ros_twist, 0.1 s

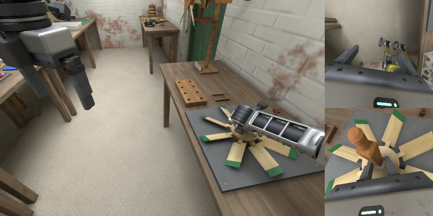R 660 -169 65, 59 -32 -74, -48 -88 0, 34. L 278 293 376, 0 0 -100, 0 -100 0, 110. Base. Camera 120 29 539, 73 26 -63, 34 -94 0

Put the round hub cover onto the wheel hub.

right_twist: {linear: {x: 0.000, y: 0.000, z: 0.000}, angular: {x: 0.00, y: 0.00, z: 0.00}}
right_gripper: {position: 0.046}
left_twist: {linear: {x: 0.000, y: 0.000, z: 0.000}, angular: {x: 0.00, y: 0.00, z: 0.00}}
left_gripper: {position: 0.110}
cmd_vel: {linear: {x: 0.000, y: 0.000}, angular: {z: 0.00}}
